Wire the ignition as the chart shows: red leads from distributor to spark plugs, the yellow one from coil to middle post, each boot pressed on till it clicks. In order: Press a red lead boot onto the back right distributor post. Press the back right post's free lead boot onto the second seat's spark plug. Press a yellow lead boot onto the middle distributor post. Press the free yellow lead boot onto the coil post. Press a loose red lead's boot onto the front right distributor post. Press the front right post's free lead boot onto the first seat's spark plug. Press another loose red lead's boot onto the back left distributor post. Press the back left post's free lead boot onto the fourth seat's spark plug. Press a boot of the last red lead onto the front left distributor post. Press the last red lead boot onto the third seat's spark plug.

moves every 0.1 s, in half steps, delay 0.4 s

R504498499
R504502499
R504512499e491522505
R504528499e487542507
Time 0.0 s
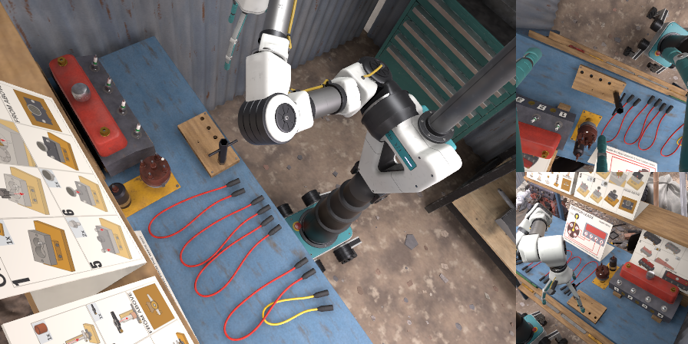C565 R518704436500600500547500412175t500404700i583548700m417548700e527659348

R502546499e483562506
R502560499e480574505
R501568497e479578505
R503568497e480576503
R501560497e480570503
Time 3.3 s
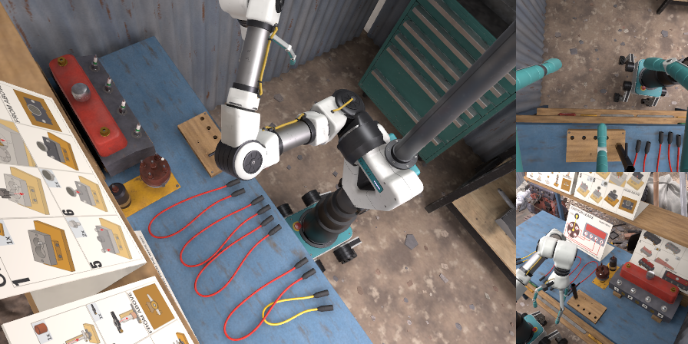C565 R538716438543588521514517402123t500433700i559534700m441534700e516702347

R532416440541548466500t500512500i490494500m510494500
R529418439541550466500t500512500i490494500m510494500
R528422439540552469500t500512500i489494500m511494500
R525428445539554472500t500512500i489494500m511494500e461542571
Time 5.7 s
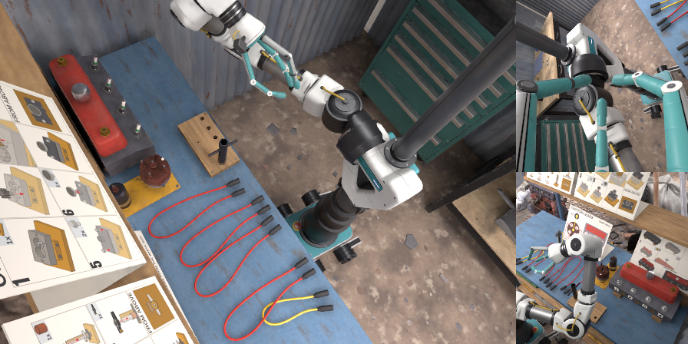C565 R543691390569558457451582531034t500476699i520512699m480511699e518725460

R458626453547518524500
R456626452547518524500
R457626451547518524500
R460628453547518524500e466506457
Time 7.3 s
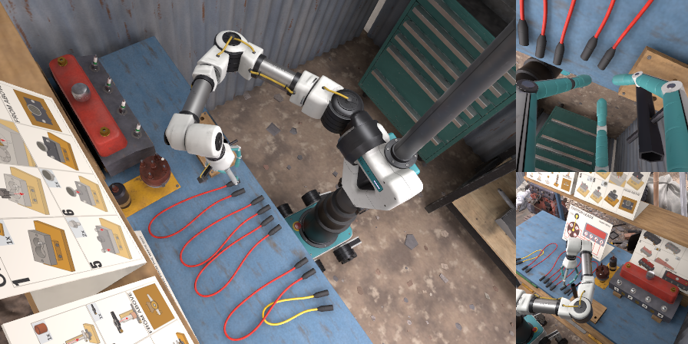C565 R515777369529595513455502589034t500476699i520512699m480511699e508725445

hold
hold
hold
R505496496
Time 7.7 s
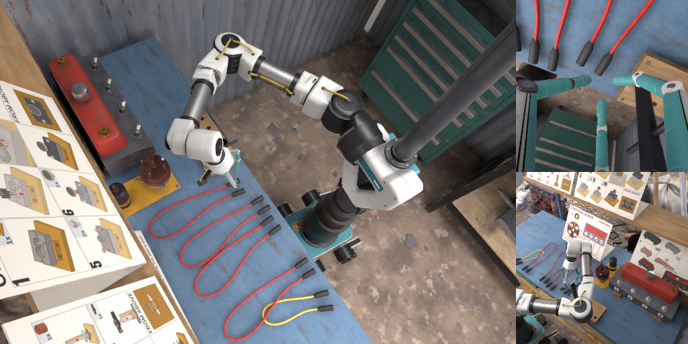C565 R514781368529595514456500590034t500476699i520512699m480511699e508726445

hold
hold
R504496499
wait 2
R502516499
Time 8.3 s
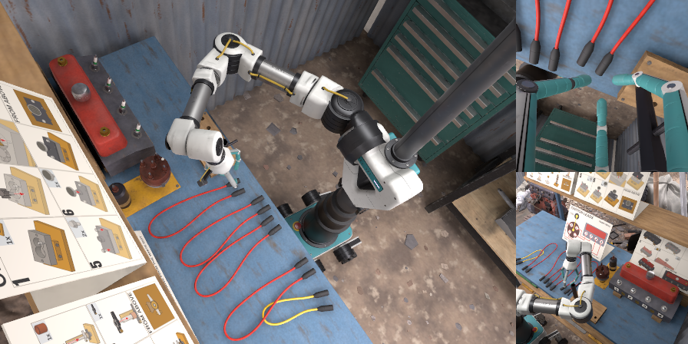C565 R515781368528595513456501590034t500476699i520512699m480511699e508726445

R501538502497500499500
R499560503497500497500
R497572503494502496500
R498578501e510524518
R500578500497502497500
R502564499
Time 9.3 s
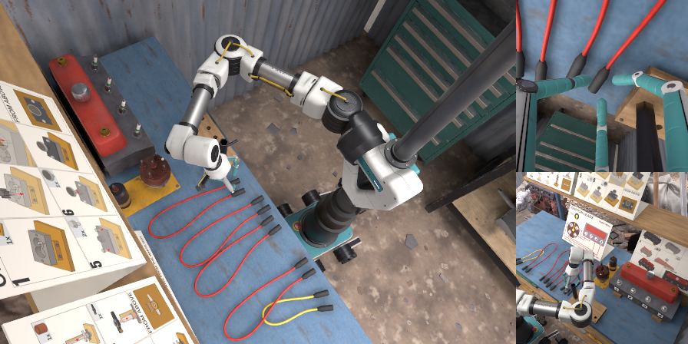C565 R514796368531594511457504590034t500476699i520512699m480511699e510731447

Ri506502504
Ri507503504
Ri508503505
Rt500505500i502500503m504498500
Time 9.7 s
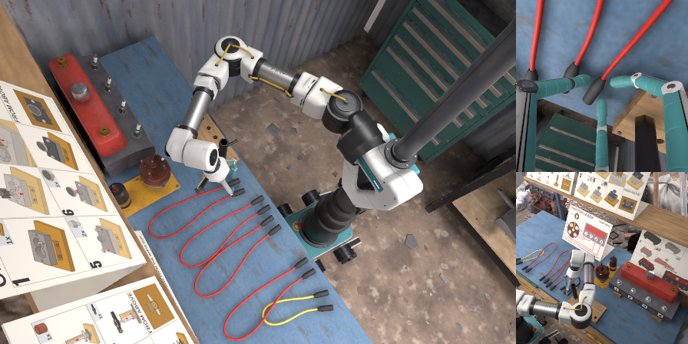C565 R513800368531595510457504590031t500476699i516510697m480511699e510733448

Ri501500503
Rt500505500i501500503m504498500
Rt500505500i501500503m504498500
Rt500499500i501500503m504498500
Rt500499500i501499503m499500500
Ri501499503
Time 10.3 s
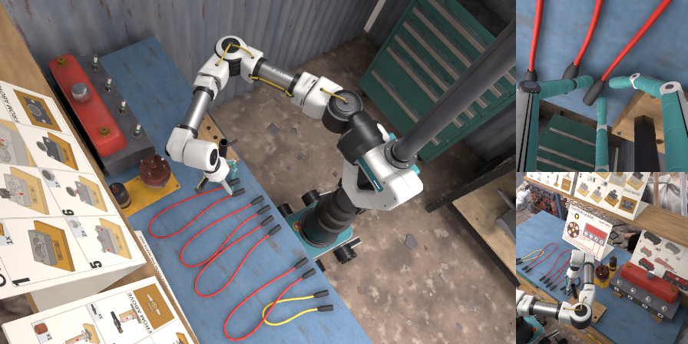C565 R513800368531595510457504590027t500479699i515509697m482510699e510733448

Ri505502503
Rt500513496i491494497m516491495
Rt500525490i478486489m531482486
Rt500532486i466479481m538477480
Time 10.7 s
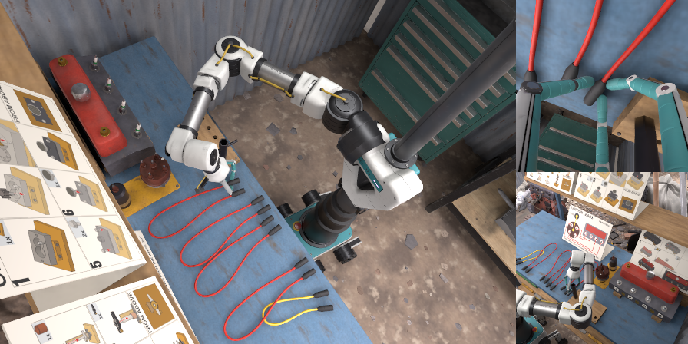C565 R513801368531595510457504590020t500481700i510507697m485509700e510733448

Rt500532486i470478482m527478484
R504486501499500503500i471478482m523477485
R503462501496500506500t500530487i472477482
R500428500494500513500t500527489i476479485m519478488
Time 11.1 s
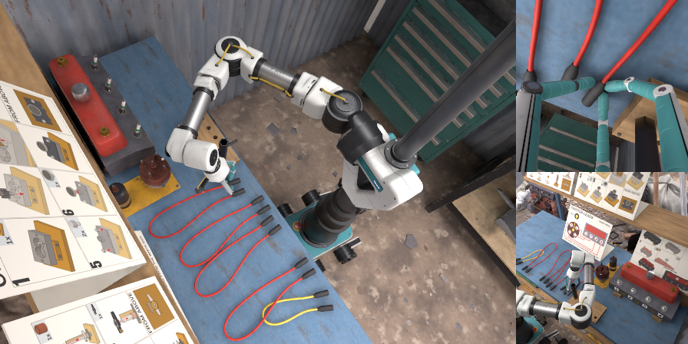C565 R514801369531594510457504590013t500483699i507506697m490508698e510733448

R496396499491500522500t500521493i484483491m511482493
R490378501487500530500t500522492i484482491
R486372503484500538500
R482376504482500540500i485482490m512482492e528454543
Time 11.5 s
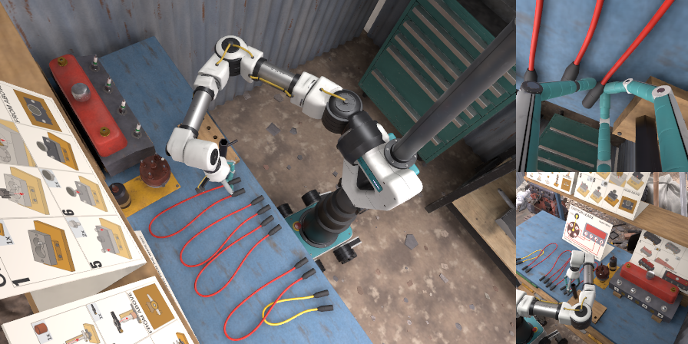C565 R514800369530595509457505590008t500484698i504506696m495508696e510732449

R479384505481502543500e532456542
R476390504481502543500t501524491m511482493e532464542
R476394504481502543500e533468539
R472400504481502543500
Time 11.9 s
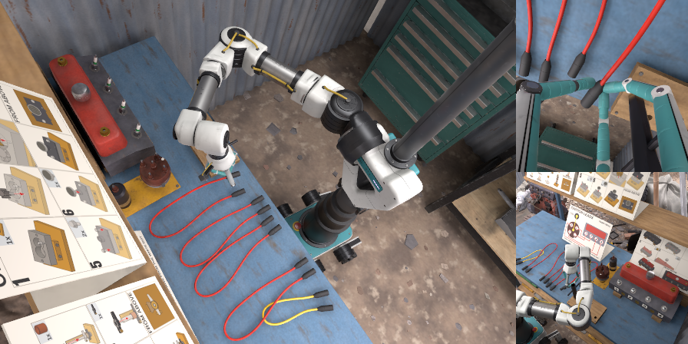C565 R511782368516599503456505590008t500483698i504505696m494506697e513726453

R467406503481500543500t501525490i486482490m510482493
R463416504481500543500
R456426503482500545500t501526490m509482493
R446438504480502545500
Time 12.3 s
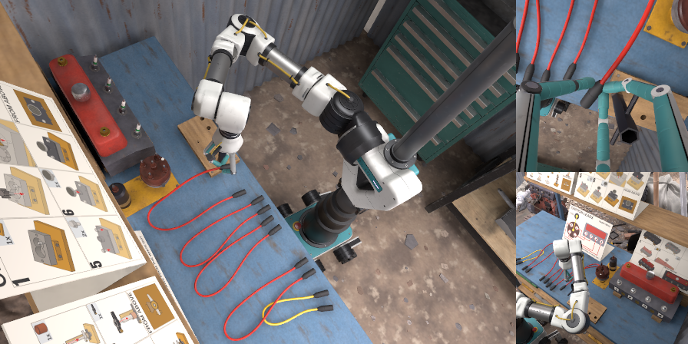C565 R505764369491599491456504590008t500483698i504504696m494506697e517719459

R437452503480502545500t501527490i487482491m508483494
R427466504480502545500
R419478505480502545500
R413488505482500545500t501528489i487481490m507482494
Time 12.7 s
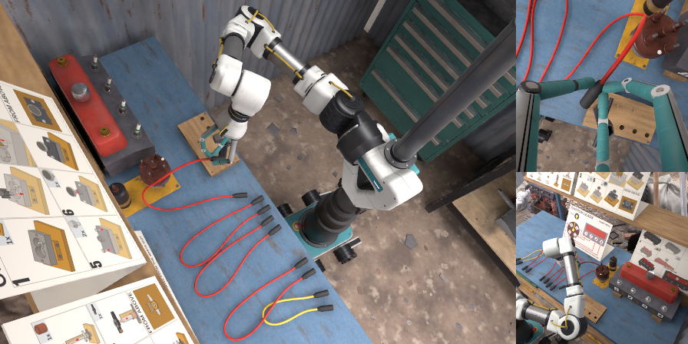C565 R498751369470594482455503589008t500482698i504504696m494506697e522716464

R408496505482500545500t501530488i485480489m508481493
R403502502480500545500t501533486i482478487m512479492
R399508502480502545500t501536484i478475484m516477489
R395520503480502545500t501535485i477474483m517476488
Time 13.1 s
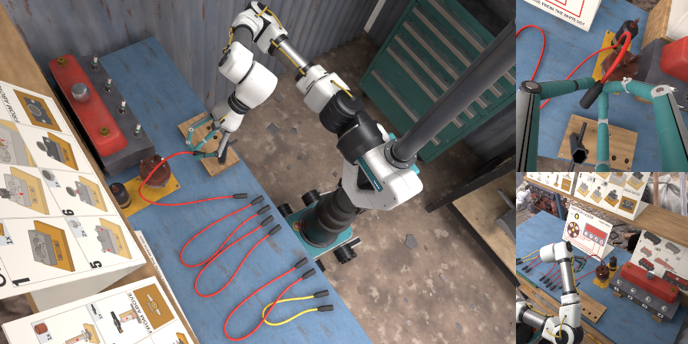C565 R485743369448581472456502590008t500482698i504504696m494506697e529718471

R391536502481502543500t501532486
R406546503483500536500t501532487m516476489
R430544501488500525500
R458532502493500517500t501533486i480475484m516477489
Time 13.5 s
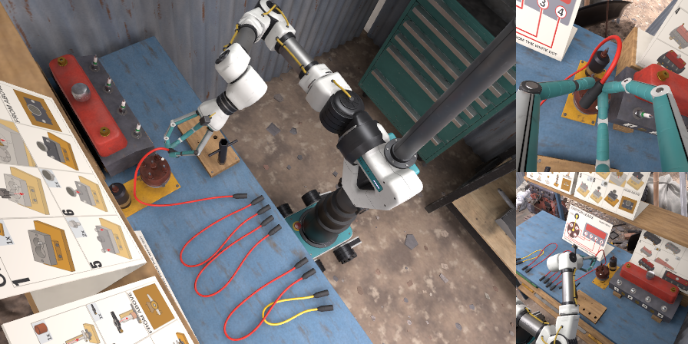C565 R466741369428559464456501590008t500483698i503504696m493506697e537722478

R482518498
Rt501533486m515478490
R501500497
Rt501534486i481474485m515478490
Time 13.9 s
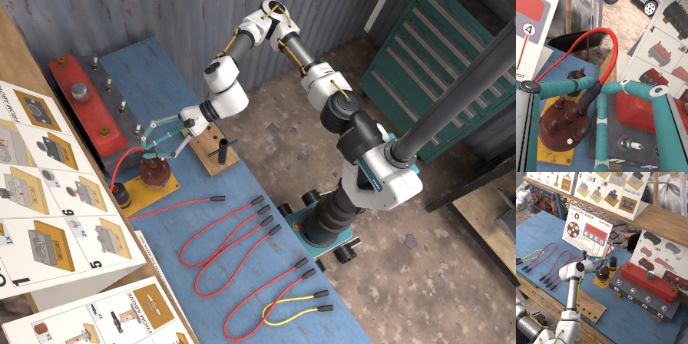C565 R448746369417540460457500590007t500482698i502503695m493504697e541724481

Rt501531488i485476488m510480493
Rt501525491i492482492m504484496
Rt501525491
Rt501529489
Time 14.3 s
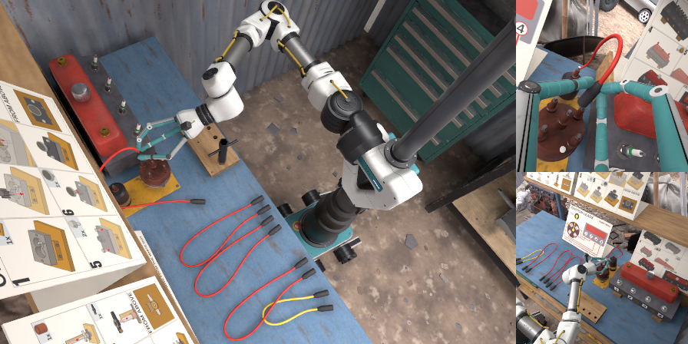C565 R446749369416536460457500590007t500481698i502503695m492504697e541724481

Rt501532487
Rt501531487
Rt501529488m506484495
Rt501529489
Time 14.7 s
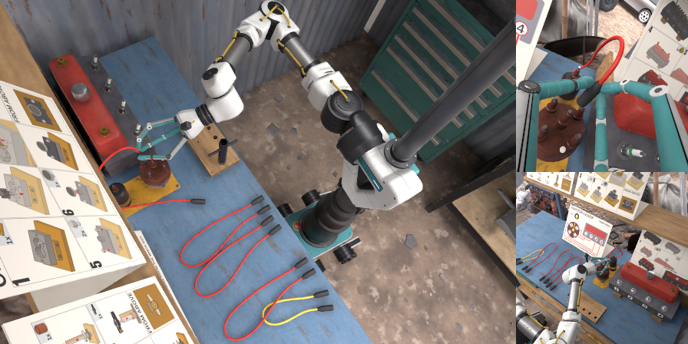C565 R446749369416536460457500590008t500481699i502503695m491503697e541724480

hold
hold
R504498499
R504502501503498509500
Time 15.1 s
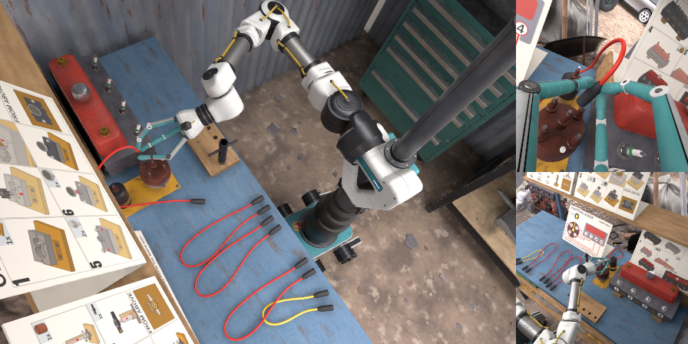C565 R446749369416536460457500590009t500482698i502503695m491504697e541724480

R503506501507496519500
R503510503511494526500
R503510503511492526500
R505510502509494520500
R505510502
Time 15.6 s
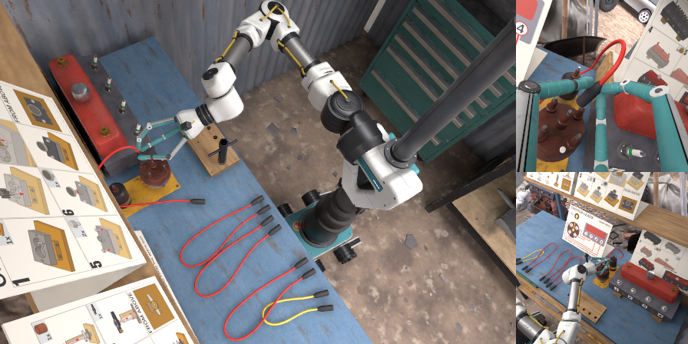C565 R446749369416535460456499590009t500482698i502503695m491504697e541724481

R504510499t500524492i485489492m524488489
R503512497
R504516499
R504518499
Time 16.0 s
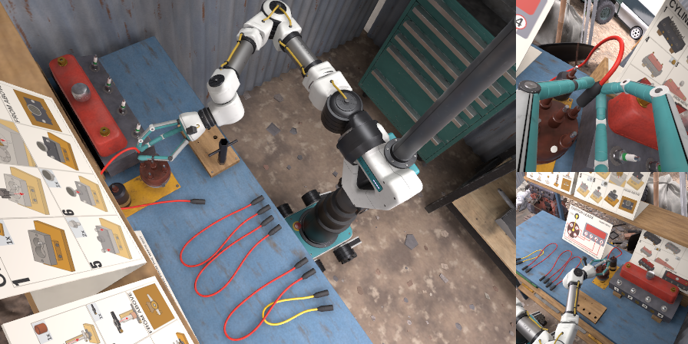C565 R445750370413526458454488588008t500482698i502503695m491504697e543725482

R503524501t500524491i481485489m522484488
R501532502t500527490i476483487m524481486
R500538500t500530488i471480483m526479483
R500544500t500531487i470479482m528478482
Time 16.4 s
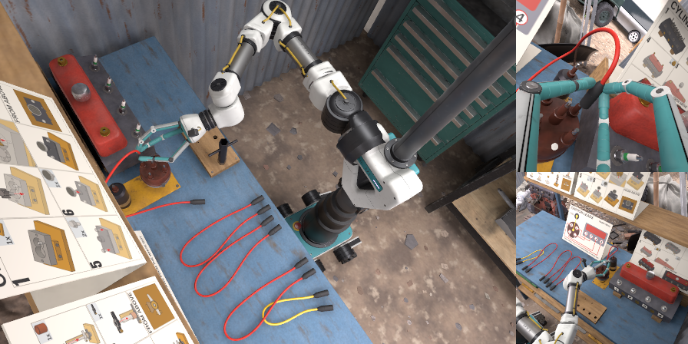C565 R446752370413525458454486588008t500483698i503506696m495507697e543725482

R498550501i469479482
R497552503m524478484
R498550505
R497530503t500523491i468489484m516481489
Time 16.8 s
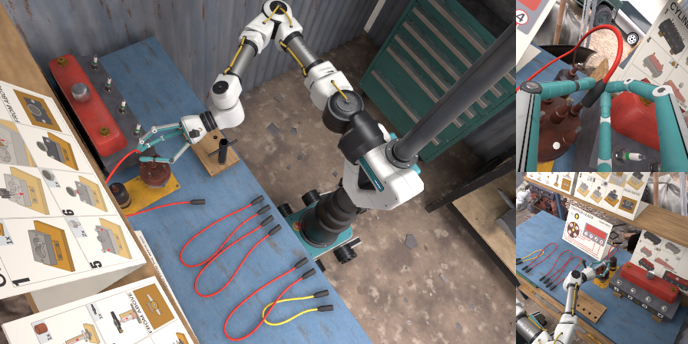C565 R446753370412523458454486588009t500484698i506507696m498508696e543725482

R503522501i466493484m513482490
Rt500512497i475498489m508483493
Rt500505500i483503495m501487499
Rt500506499i482503494m501486498
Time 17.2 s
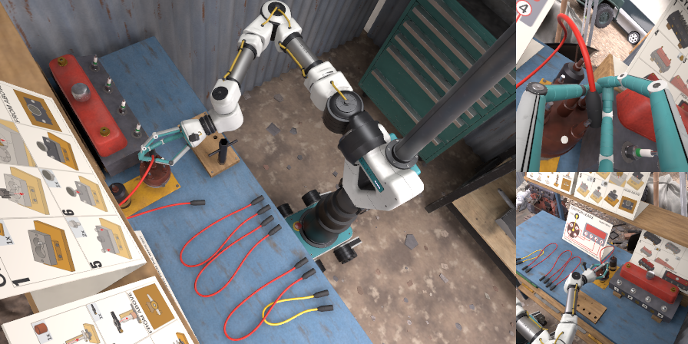C565 R445760370413524458454486588004t500501691i507491694m513503689e543726482

R504498499t500509497i478500492m505484495
Rt500512494i475498488m508482491
hold
Rt500515494i472497487m511480491
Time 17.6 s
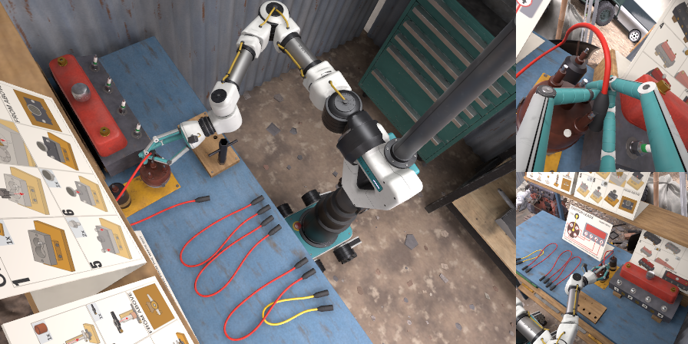C565 R445763370413525458454486588017t500508691i496484690m521502687e543726482

Rm510481491
hold
Rt500514494i474497487m508480492
hold
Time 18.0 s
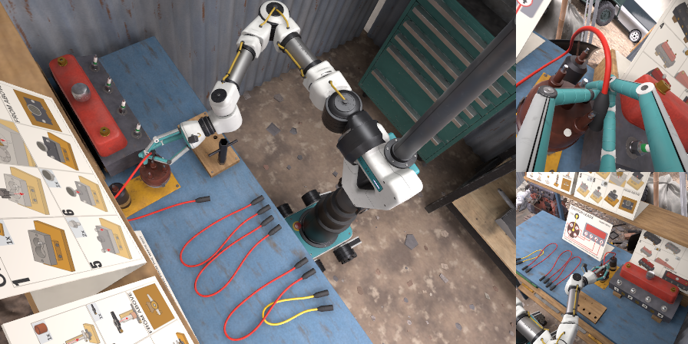C565 R445763370413525458454486587019t500509691i495484690m521501687e543726482

Rt500514493i473497486m508480491
Rt500515493m508480491
hold
hold
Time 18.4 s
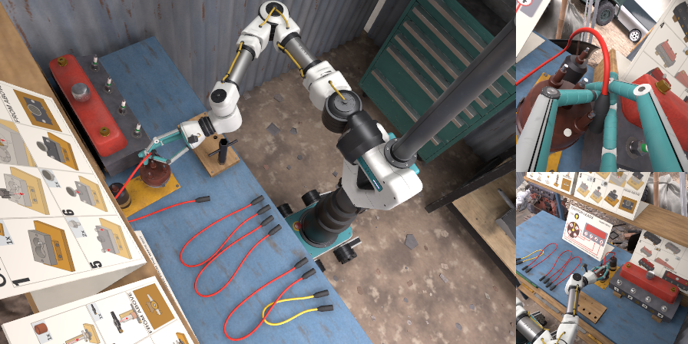C565 R445763370413525458454486587025t500512691i492483690m526501687e543726482

hold
Rt500515493i473496486m508479491
hold
hold
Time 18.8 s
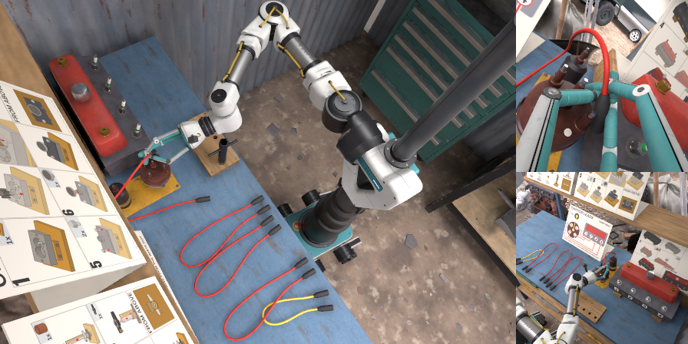C565 R445763370413525458454486587027t500513691i491483690m527500687e543726482

hold
hold
hold
hold
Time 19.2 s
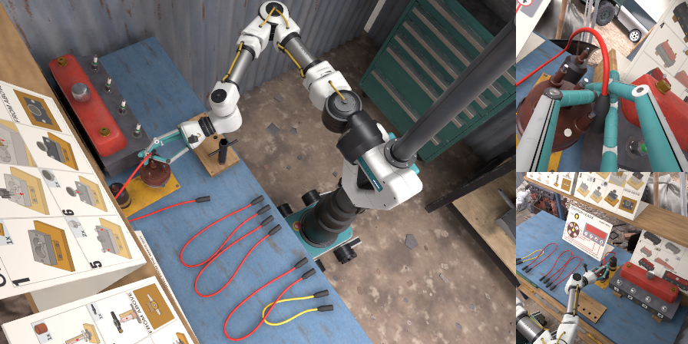C565 R445763370413525458454486587028t500514692i491483691m528500687e543726482

hold
hold
hold
hold
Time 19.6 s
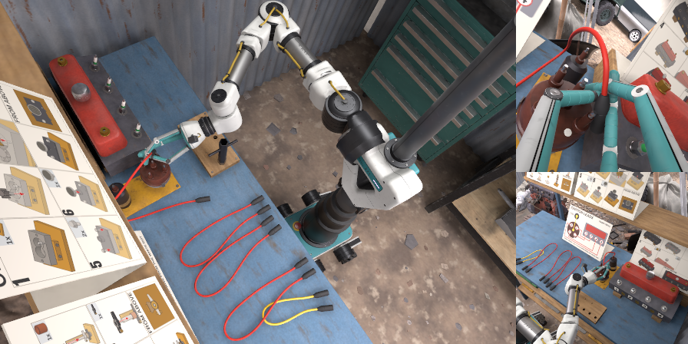C565 R445763370413525458454486587028t500514692i490482691m528500687e543726482

hold
hold
hold
hold
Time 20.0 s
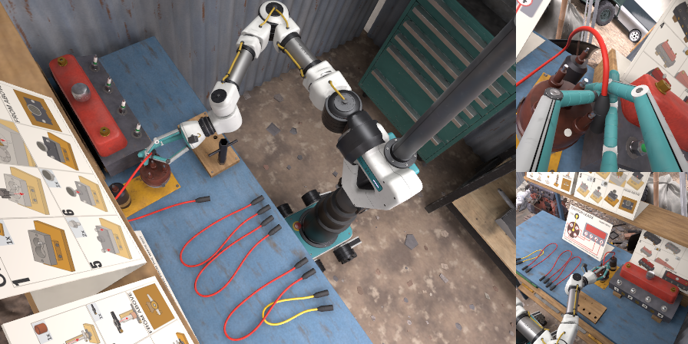C565 R445763370413525458454486587029t500514692i490482691m528500687e543726482

hold
hold
hold
hold
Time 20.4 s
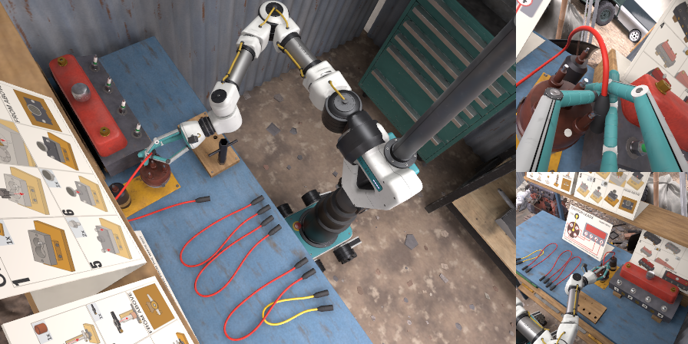C565 R445763370413525458454486587029t500514692i490482691m528500687e542726482

hold
hold
hold
hold
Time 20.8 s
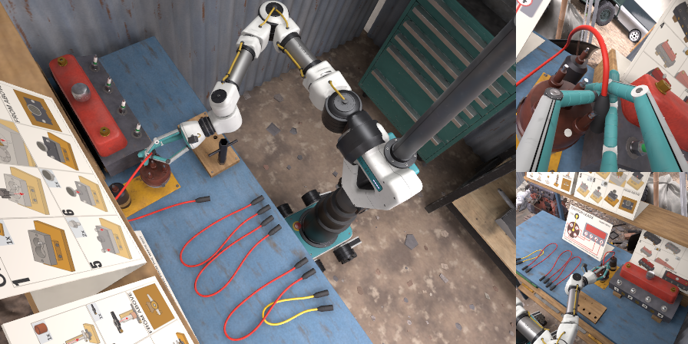C565 R445763370413525458454486588029t500514692i490482691m528500687e542726482

hold
hold
hold
hold
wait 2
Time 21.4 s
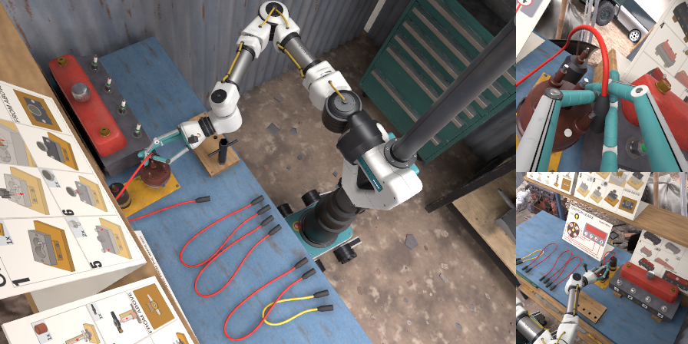C565 R445763370413525458454486588029t500514692i490482691m528500687e542726482

Rt500515492i474497485
hold
hold
R504490499
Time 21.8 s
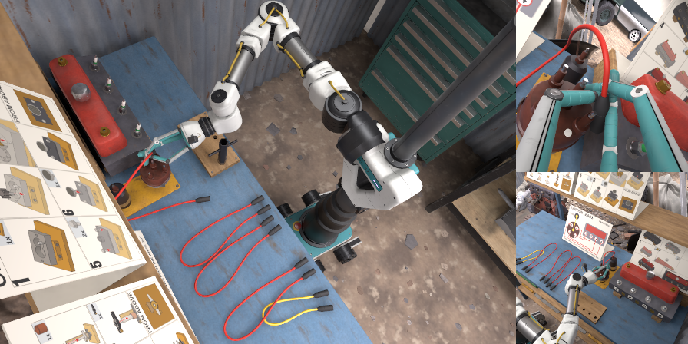C565 R445763370413525458454486588030t500514692i490482690m529500687e542726482

R504480499
R504470499
R504464499t500512494i477499488m504481493
R504460499t500505498i485503494m498485498
R504458499t500499502i492508501m490490504
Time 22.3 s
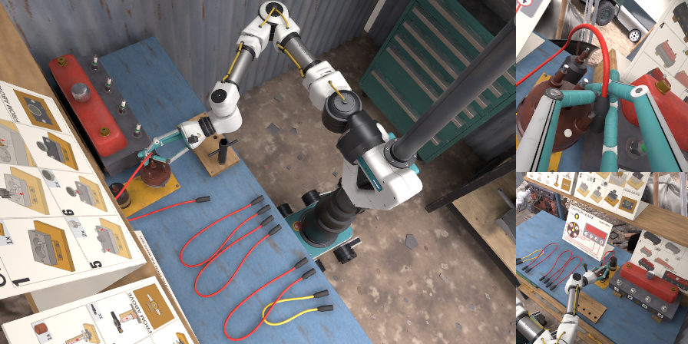C565 R445763370413525458454486588030t500515691i489482690m529500687e542726482

R502458499t500497503i495509502m488491505
R504462499i493508500
R504472499t500499501m491491502
hold
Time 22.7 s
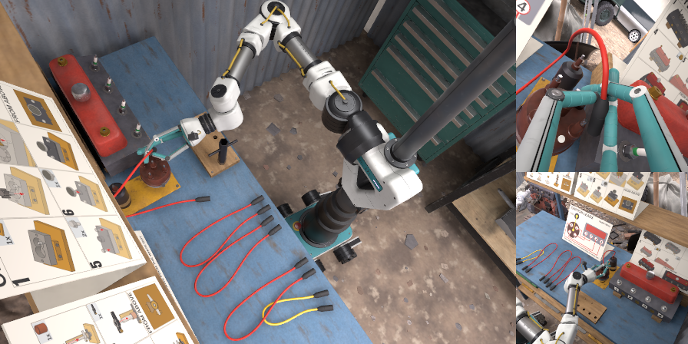C565 R445758370413525458454486588033t500516691i488481690m530499687e543725482

hold
R502496499
hold
hold
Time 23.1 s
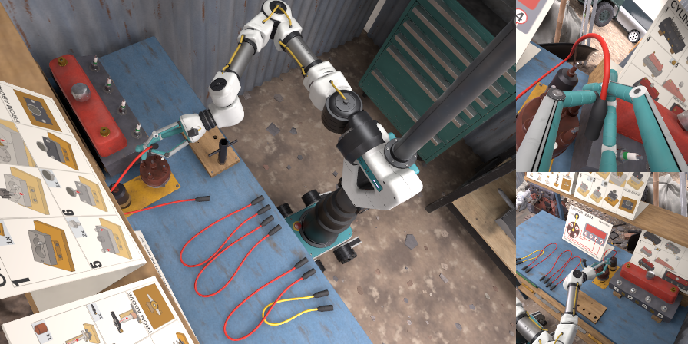C565 R445753370413525458454486588030t500515693i490482692m528499689e544725482

hold
Rt500501500i490506497m493490501
Rt500504498i486504494m496488498
Rt500507496i482502491m500486496
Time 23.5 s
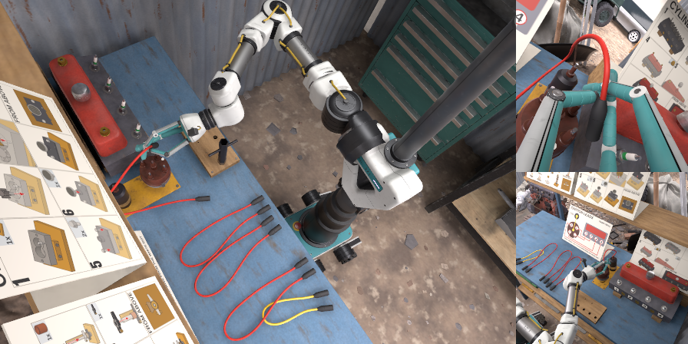C565 R445752370413525458454486588030t500515693i490482692m528499689e544725482

Rt500509495i479500490m503484494
Rt500512493i477499487m506482491
Rt500514492i474497485m508481489
hold
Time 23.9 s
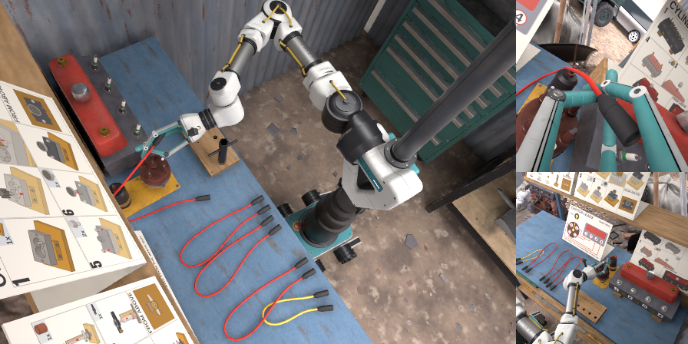C565 R445752370413525458454486588031t500516692i489481691m528498688e544725482

Rt500512493i478499487m505482491
Ri481501490m502484495
Rm501484495
hold
hold
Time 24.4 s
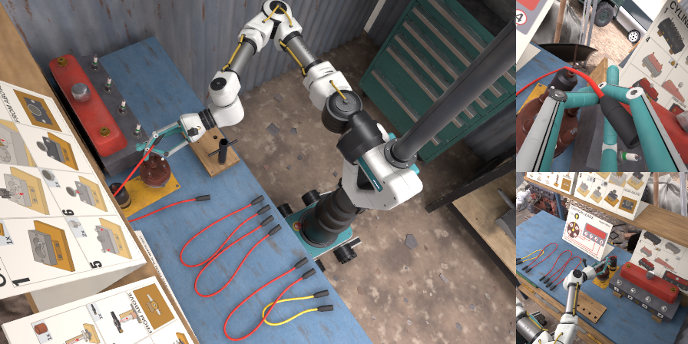C565 R445752370413525458454486588042t500520690i482478687m534496683e544725482

hold
hold
hold
hold
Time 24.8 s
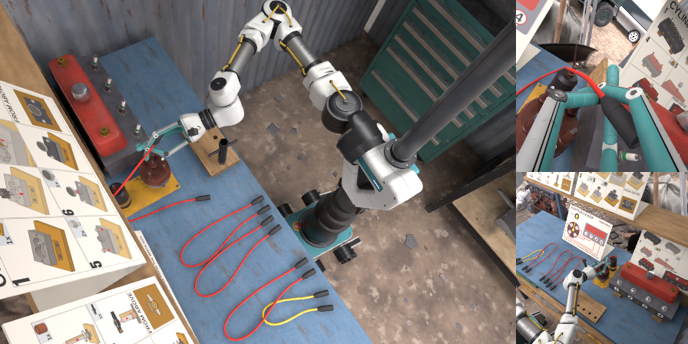C565 R445752370413525458454486588043t500521689i482478687m534496683e544725482

hold
hold
hold
hold
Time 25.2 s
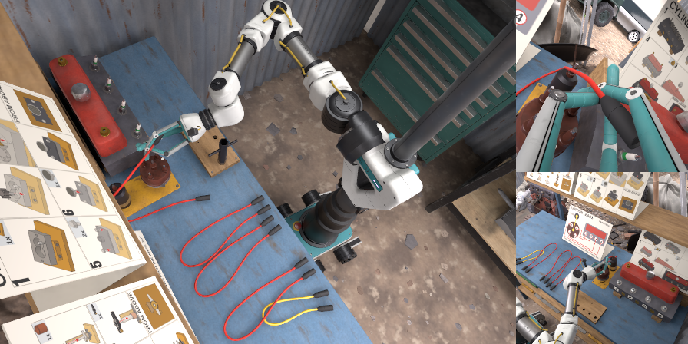C565 R445752370413525458454486588043t500521689i482478687m534496683e544725482

hold
hold
hold
hold
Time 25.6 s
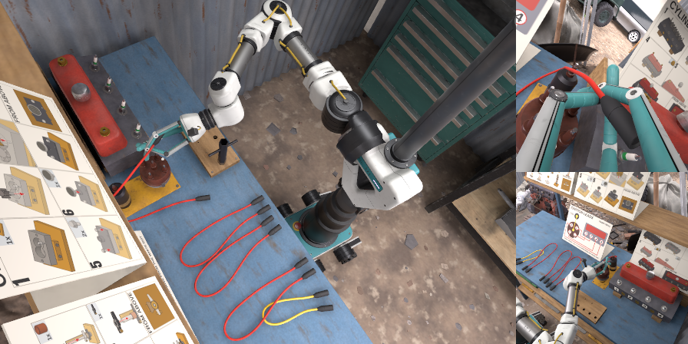C565 R445752370413525458454486588043t500521689i482478687m534496683e544725482

hold
hold
hold
hold
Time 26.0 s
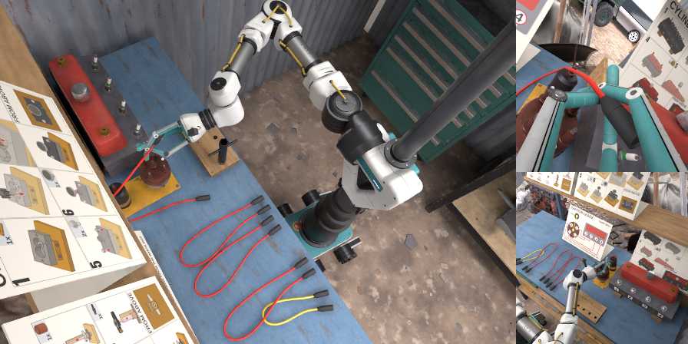C565 R445752370413525458454486588043t500521689i482478687m534496683e544725482

hold
hold
hold
hold
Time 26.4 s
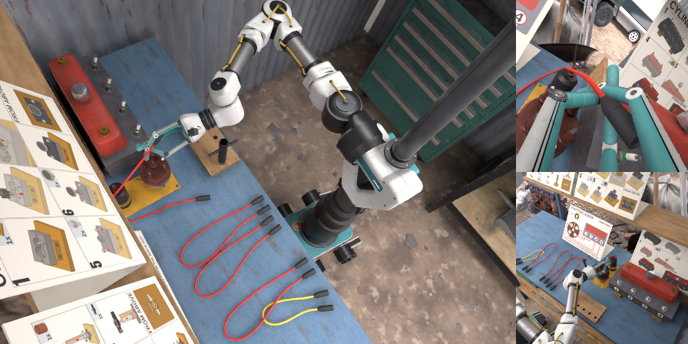C565 R445752370413525458454486588043t500521689i482478687m534496683e544725482

hold
hold
hold
hold
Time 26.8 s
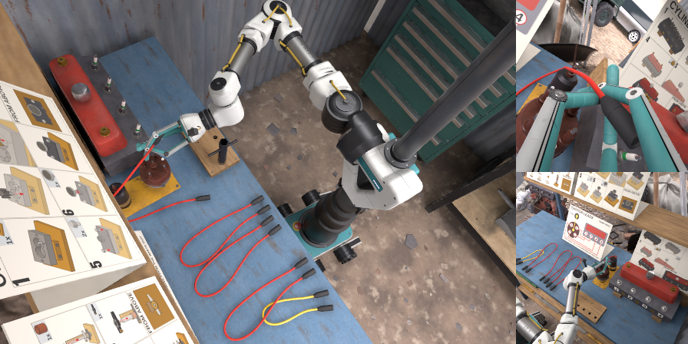C565 R445752370413525458454486588043t500521689i482478687m534496683e544725482

hold
hold
hold
hold
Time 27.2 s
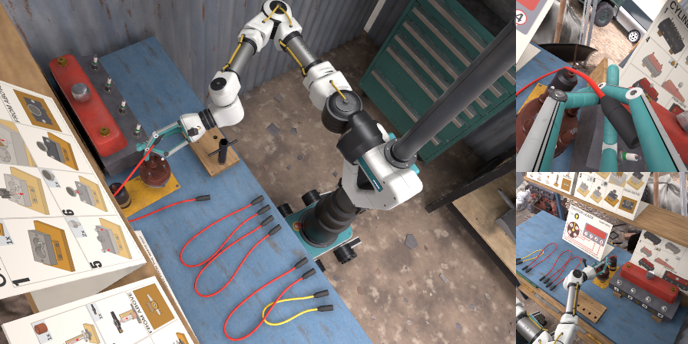C565 R445752370413525458454486588043t500521689i482478687m534496683e544725482

hold
hold
hold
hold
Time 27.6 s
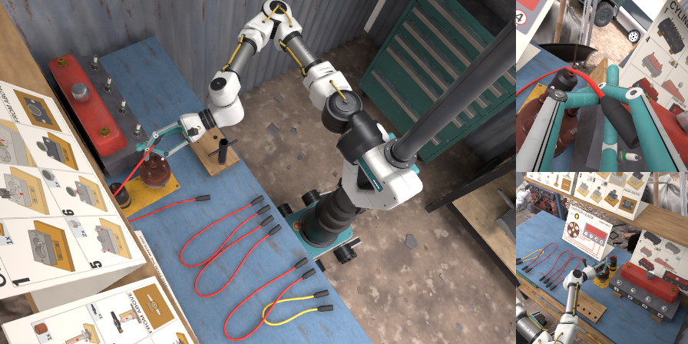C565 R445752370413525458454486588043t500521689i482478687m534496683e544725482

hold
hold
hold
hold
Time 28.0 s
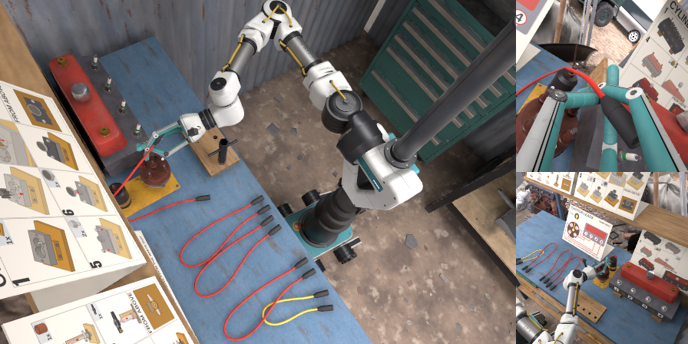C565 R445752370413525458454486588043t500521689i482478687m534496683e544725482

hold
hold
hold
hold
